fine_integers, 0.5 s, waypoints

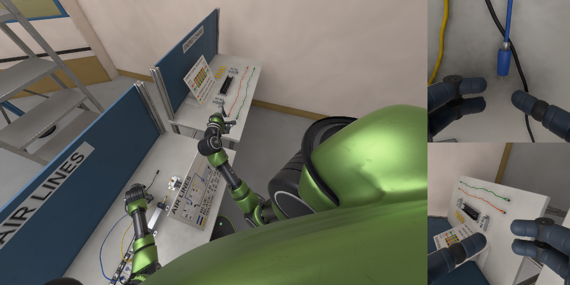R 518 -307 400, 45 -68 -57, -69 14 -71, 24, tips 0 -21 129, 12 20 130, -12 20 131. L 469 249 17, 3 -6 -100, 91 41 0, 24, tips 0 21 129, 12 -20 130, -12 -20 131. Base. Camera 96 -30 949, 49 -24 -84, -44 -90 0
51759,-30744,39975,-14491,23496,-14356,2391,0,-2103,12911,1152,1992,13041,-1152,2004,13102,46933,24935,1733,16690,25925,-611,2413,0,2121,12946,1152,-2009,13049,-1151,-1995,13055,0,0,0

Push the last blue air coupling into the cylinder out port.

51752,-30758,39975,-14490,23496,-14361,2409,0,-2082,12899,1152,2000,13033,-1151,2012,13094,46710,26027,20,16679,25901,-582,2431,0,2088,12938,1152,-1985,13021,-1152,-1996,13060,5,-10,-5
